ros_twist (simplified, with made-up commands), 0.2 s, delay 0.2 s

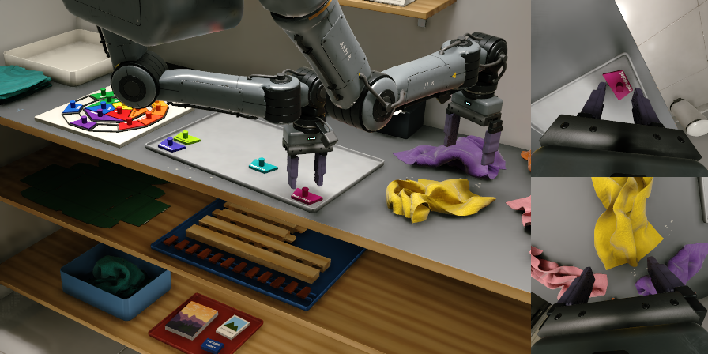R 607 -236 124, 0 0 -100, 15 99 0, 94. L 350 -18 48, 0 0 -100, -89 46 0, 47. Base. Camera -629 -980 768, 59 66 -46, 75 -66 2

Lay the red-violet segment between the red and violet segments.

right_twist: {linear: {x: 0.000, y: 0.000, z: 0.000}, angular: {x: 0.00, y: 0.00, z: 0.00}}
right_gripper: {position: 0.094}
left_twist: {linear: {x: -0.003, y: 0.001, z: -0.037}, angular: {x: 0.01, y: -0.01, z: 0.00}}
left_gripper: {position: 0.007}
cmd_vel: {linear: {x: 0.000, y: 0.000}, angular: {z: 0.00}}
